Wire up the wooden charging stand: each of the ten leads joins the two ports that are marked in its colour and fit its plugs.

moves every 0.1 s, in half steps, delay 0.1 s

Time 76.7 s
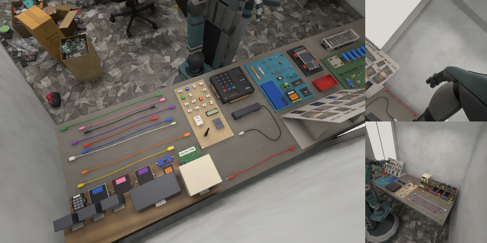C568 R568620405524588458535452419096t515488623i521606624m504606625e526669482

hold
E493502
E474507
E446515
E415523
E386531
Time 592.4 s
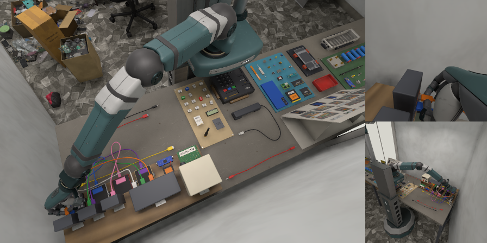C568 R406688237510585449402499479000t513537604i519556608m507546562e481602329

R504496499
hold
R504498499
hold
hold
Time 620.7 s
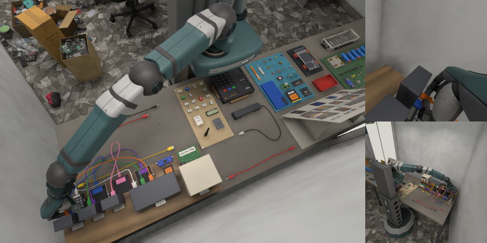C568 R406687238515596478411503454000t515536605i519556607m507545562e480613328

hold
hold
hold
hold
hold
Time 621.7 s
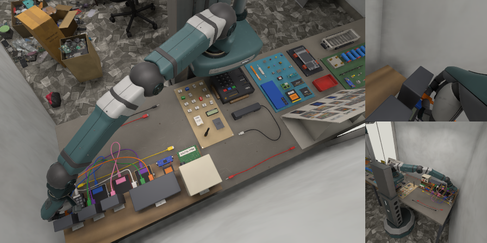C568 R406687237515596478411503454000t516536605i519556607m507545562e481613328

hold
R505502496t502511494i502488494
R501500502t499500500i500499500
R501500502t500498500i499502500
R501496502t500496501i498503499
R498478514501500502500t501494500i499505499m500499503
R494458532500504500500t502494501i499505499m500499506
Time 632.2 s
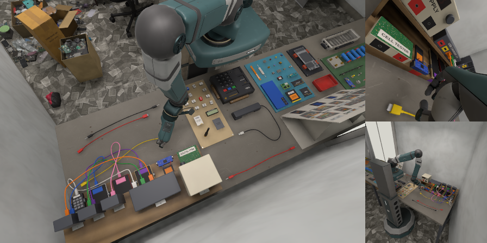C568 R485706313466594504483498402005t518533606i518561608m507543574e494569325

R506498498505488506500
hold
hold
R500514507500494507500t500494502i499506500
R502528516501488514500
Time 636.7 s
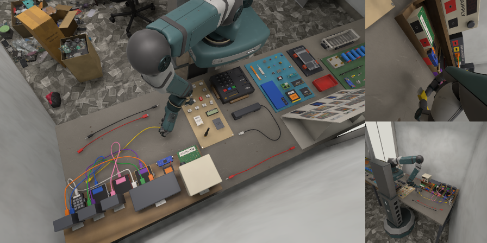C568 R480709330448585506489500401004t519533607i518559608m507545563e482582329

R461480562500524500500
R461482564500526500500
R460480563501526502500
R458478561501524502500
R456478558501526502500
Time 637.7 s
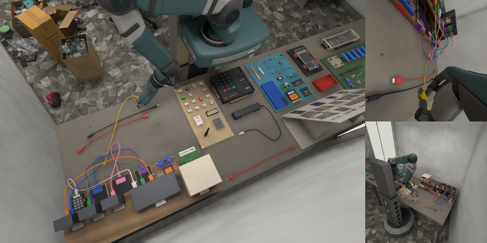C568 R457697360455585528446500416004t519533607i518559608m507545563e467565362

R443462538500516500500
R446460535500514500500
R448454531500512500500
R449448526500510500500
R452444519500508500500
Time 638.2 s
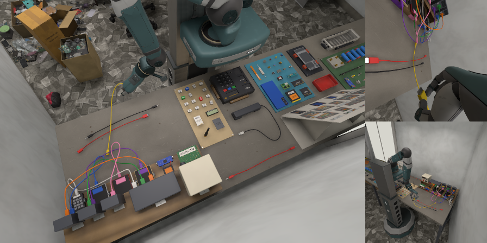C568 R443686369460585534435500424004t519533607i518559608m507545563e473549374

R457440510500506500500
R464436502
R468434497
R471432492
R475432484500496500500
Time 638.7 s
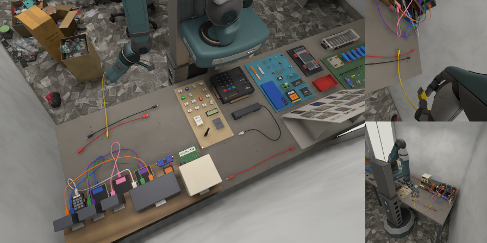C568 R432669370461585536433500426004t519533607i518559608m507545563e487534379

R480434473501494502500
R486438468500492500500
R494442465500492500500
R501450464500492500500
R504462465500492500500
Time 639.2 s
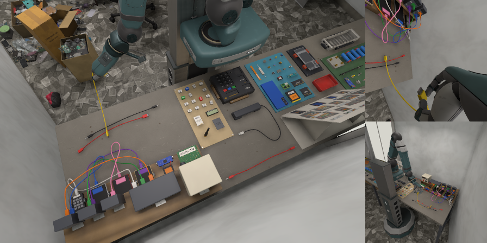C568 R428652363459585533437500422004t519533607i518559608m507545563e503525380

R502476473500494500500
R500490487
hold
hold
Rt500523486i505478484
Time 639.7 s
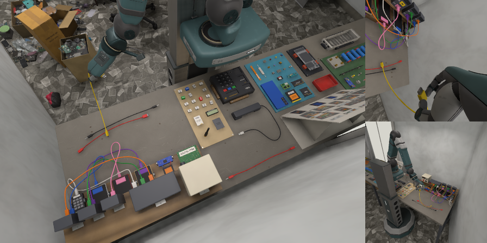C568 R429647358458585532440500420004t519533607i518559608m507545563e506523380

hold
hold
R501494492500498500500
R503486480500494500500
R504480469500492500500
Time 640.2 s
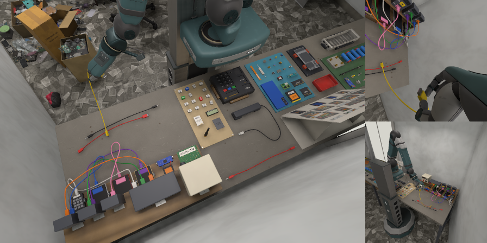C568 R429646357457585531441500419004t518533607i518559609m507545563e507523380

R507478462500492500500
R506472455500490500500
R507468450500488500500
R506464445500486500500
R506462441500486500500
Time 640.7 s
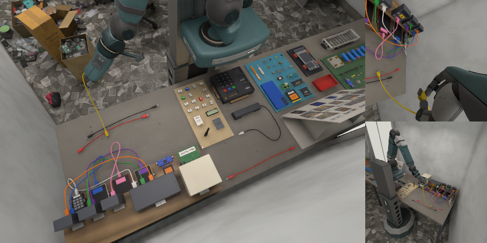C568 R430639345454585527449500414004t517533607i518559609m507545563e513521379

R507462440500486500500
R507460440499488498500
R507460440499488498500
R506460441498488501500
R506460441498488501500
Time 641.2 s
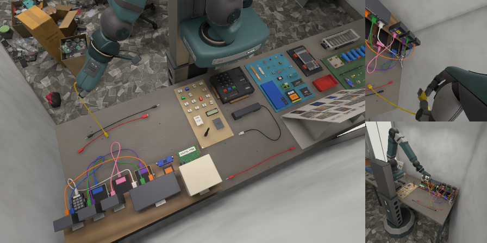C568 R431628330452585521460500408004t517533607i518559609m507545563e519519378

R506460441500488500500
R507462440500488500500
R508464437500488500500
R508470437500488500500t502522486i505478482
R508476437500488500500
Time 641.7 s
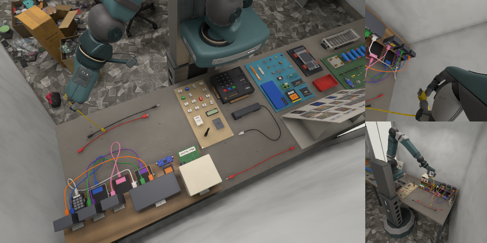C568 R432618313449585516470500404004t517533607i518559609m507545563e521519376

R508484441498490501500
R509492446497492500500
R507504460500494500500
R506518475500494500500
R504526492500498500500
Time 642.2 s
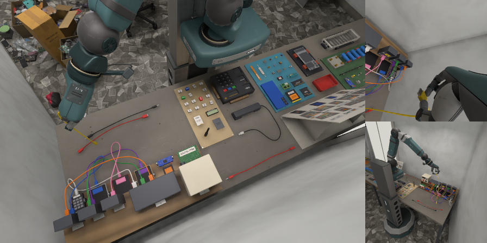C568 R434616300448585512478500402004t517533607i518559609m507545563e518521372

R502530503
R499534516500502500500
R498536524500504500500
R495538536498506501500
R493536548500510500500
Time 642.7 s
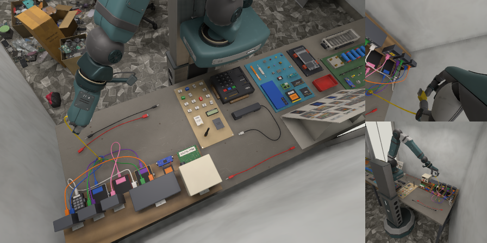C568 R434625303449585513477500403004t517533607i518559609m507545563e515522370

R492532556500510500500
R488530561500512500500
R488528564500512500500
R488526564500512500500
R488526564500514500500
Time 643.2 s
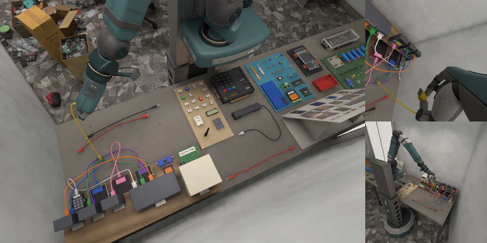C568 R432634319450585517467500406004t517533607i518559609m507545563e513522373

R490528563500514500500
R491532562502512499500
R490534560502512499500
R489532556500512500500
R492530549500510500500
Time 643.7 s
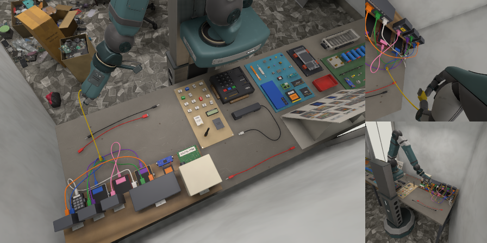C568 R429642335453585523455500410004t517533607i518559609m507545563e508523374

R494526542501508502500
R495520534500508500500
R497514522
hold
R500500503501500502500
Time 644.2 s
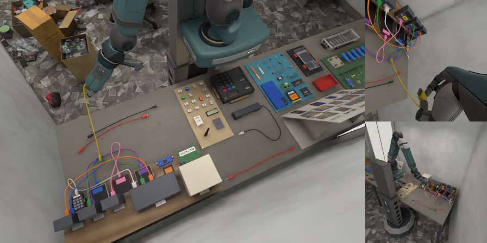C568 R428648344455585527450500414004t517533607i518559609m507545563e504525375

hold
hold
hold
R498496507500502500500
R498494514500504500500
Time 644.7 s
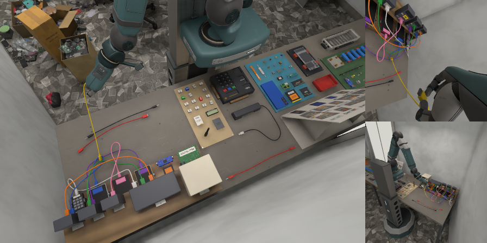C568 R428648344454585527450500414004t517533607i518559609m507545563e504525375

R498494521500506500500
R498492527500506500500
R497494530500506500500
R498498531500508500500
R498502531500508500500
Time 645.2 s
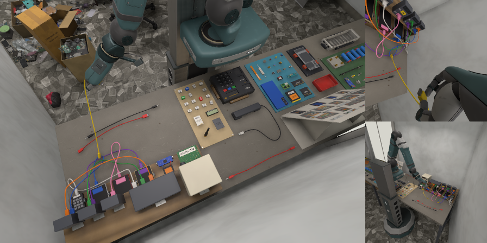C568 R428646350456585529445500416004t517533607i518559609m507545563e506523378

R498506531500506500500t503522487
R500512527502506499500
R501518522502504499500
R500518517501504502500
R501516512
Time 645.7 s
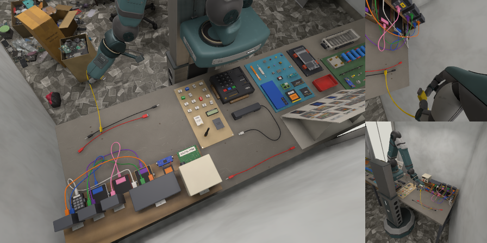C568 R428649357458585531441500419004t518533607i518559609m507545563e503524379

R500510507500502500500
hold
hold
hold
hold
